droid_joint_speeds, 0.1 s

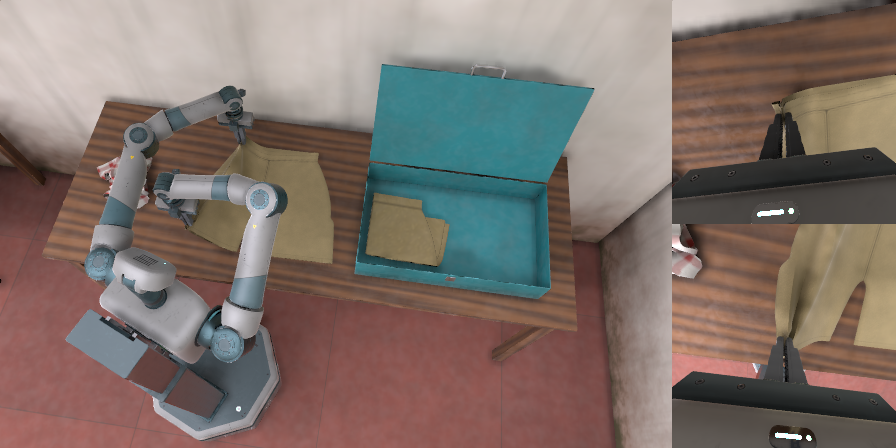R joints 120 -8 -93 107 117 -76 89, 354 173 964, 1 0 -100, 37 -93 0, 4. L joints 102 25 -104 59 104 -88 54, 770 240 893, 0 0 -100, 37 -93 0, 6. Torso joints 566. Base. Camera -66 -657 2601, 37 20 -91, 50 -87 1

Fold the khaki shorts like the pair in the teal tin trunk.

[0.07, 0.34, 0.13, 0.10, 0.13, -0.20, -0.16, 1.00, 0.03, -0.18, 0.05, -0.23, 0.03, -0.11, -0.03, 0.95, 0.000, 0.000, 0.000, 0.00]
